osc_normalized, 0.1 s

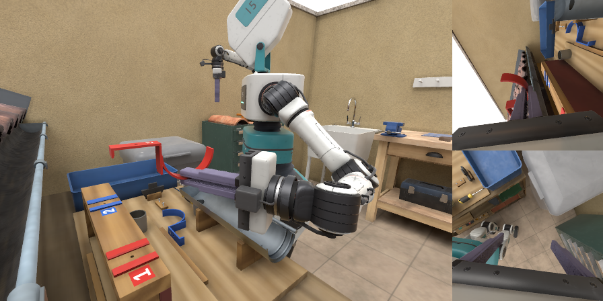R 262 -353 422, 0 0 -100, 0 -100 0, 128. L 300 541 285, 88 -48 0, 0 0 -100, 5. Base. Camera 235 949 438, -2 -97 -24, -100 2 1

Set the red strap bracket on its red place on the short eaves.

[0.000, 0.000, 0.000, 0.000, 0.000, 0.000, -1.00, 0.003, 0.000, -0.002, 0.000, 0.000, 0.000, 1.00, 0.000, 0.000, 0.038]
